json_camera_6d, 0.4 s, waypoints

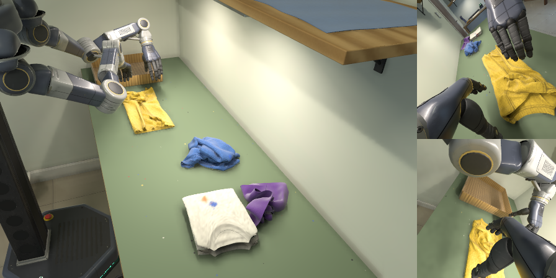R -411 -256 1549, -2 83 56, -4 -56 83, 90, tips 15 -6 124, 21 100 126, 4 99 125, -12 100 121, -28 100 105. L -297 -332 1694, -1 83 56, -45 -51 73, 96, tips 15 12 123, 21 -102 125, 4 -106 125, -12 -107 122, -28 -105 102. Base. Camera 1563, 1 -83 -56
{"right": {"position": [-0.411, -0.256, 1.549], "rotation": [-0.999, 0.009, -0.041, -0.039, -0.559, 0.828], "gripper": 0.090, "thumb": [0.015, -0.006, 0.124], "index": [0.021, 0.100, 0.126], "middle": [0.004, 0.099, 0.125], "ring": [-0.012, 0.100, 0.121], "little": [-0.028, 0.100, 0.105]}, "left": {"position": [-0.297, -0.332, 1.694], "rotation": [-0.891, 0.245, -0.383, -0.454, -0.506, 0.734], "gripper": 0.096, "thumb": [0.015, 0.012, 0.123], "index": [0.021, -0.102, 0.125], "middle": [0.004, -0.106, 0.125], "ring": [-0.012, -0.107, 0.122], "little": [-0.028, -0.105, 0.102]}, "base": [0.000, 0.000, 0.000]}

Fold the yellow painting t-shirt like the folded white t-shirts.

{"right": {"position": [-0.411, -0.256, 1.549], "rotation": [-0.999, 0.009, -0.041, -0.039, -0.558, 0.829], "gripper": 0.091, "thumb": [0.015, -0.006, 0.124], "index": [0.021, 0.100, 0.126], "middle": [0.004, 0.099, 0.125], "ring": [-0.012, 0.100, 0.121], "little": [-0.028, 0.100, 0.105]}, "left": {"position": [-0.290, -0.322, 1.680], "rotation": [-0.891, 0.245, -0.382, -0.454, -0.505, 0.734], "gripper": 0.096, "thumb": [0.015, 0.012, 0.123], "index": [0.021, -0.106, 0.124], "middle": [0.004, -0.106, 0.125], "ring": [-0.012, -0.106, 0.122], "little": [-0.028, -0.104, 0.102]}, "base": [-0.002, 0.018, 0.000]}
